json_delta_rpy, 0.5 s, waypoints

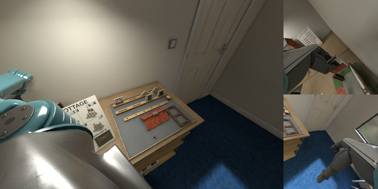R 429 -200 308, 0 0 -100, 100 0 0, 96, tips 15 -12 123, 21 106 124, 4 106 125. L -110 821 178, -8 4 -100, 96 -25 -9, 1, tips 15 -37 124, 22 -53 126, 5 -55 125. Base. Head 43 41. Camera 109 57 615, 55 51 -66, 68 -73 0

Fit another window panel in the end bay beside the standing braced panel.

{"right": {"position": {"x": -0.3, "y": 0.2, "z": 0.3}}, "left": {"position": {"x": 0.0, "y": 0.0, "z": -12.6}, "rotation": {"roll": -0.1, "pitch": -0.3, "yaw": -0.5}, "grip": 0.00, "thumb": {"thumb_x": 4.0, "thumb_y": -15.0, "thumb_z": -5.0}, "index": {"index_x": -1.7, "index_y": 10.5, "index_z": -4.1}, "middle": {"middle_x": 0.1, "middle_y": 4.3, "middle_z": -2.0}}, "base": {"forward": 0.4, "left": -0.3, "turn_left": 0.0}, "head": {"pan": -0.1, "tilt": 0.0}}
